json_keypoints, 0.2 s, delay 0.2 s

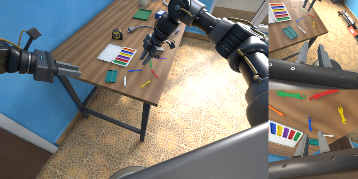R 625 -241 88, 15 40 -90, -99 0 -16, 25. L 510 63 217, 9 -79 -60, -97 -20 12, 25. Camera 121 -23 562, 57 -19 -80, -32 -95 0
{"right": {"points": [607.5, -289.3, 196.7, 647.4, -240.8, 92.1, 603.4, -240.7, 84.8]}, "left": {"points": [498.7, 158.2, 289.5, 487.7, 58.3, 220.1, 531.9, 67.5, 214.7]}}

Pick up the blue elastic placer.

{"right": {"points": [636.5, -270.9, 171.0, 668.0, -226.7, 61.7, 624.1, -219.3, 61.1]}, "left": {"points": [513.8, 125.9, 289.3, 503.3, 32.2, 211.7, 547.4, 42.0, 207.1]}}
